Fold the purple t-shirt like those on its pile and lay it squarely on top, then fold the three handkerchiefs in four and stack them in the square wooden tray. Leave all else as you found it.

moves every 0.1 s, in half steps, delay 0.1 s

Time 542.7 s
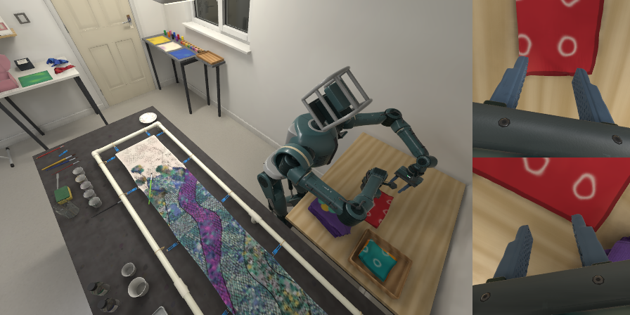C549 R692737384525597497491499400045e623679335 L734731396481598489445499583051e729666475

hold
R500500500
hold
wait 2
R508502503500510500500 L498502490500516500500
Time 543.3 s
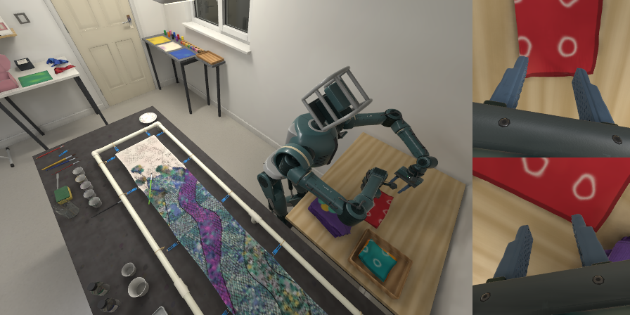C549 R692737384525597497490499400045e623679335 L734731396481598489445499583051e729666475

R515506505500518500503 L495506481501530502500
R519508505500522500500 L491510476499536503500
R519508503499524498504 L491510476499536503500
R519508505499524498500 L489510477501536502500
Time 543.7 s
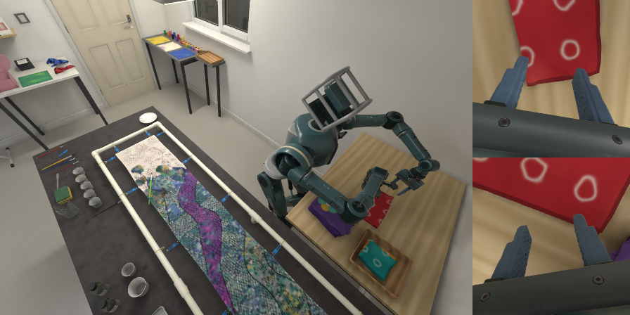C549 R695738385524597494478499403049e627680338 L733732392478597493464499593051e729668468

R519510505499522498500 L488510475501536502503
R519510505499522498500 L488514475501538502500e494502457
R517510506500522500503 L489514477498536501500
R517510504500522500500 L489512477498536501500
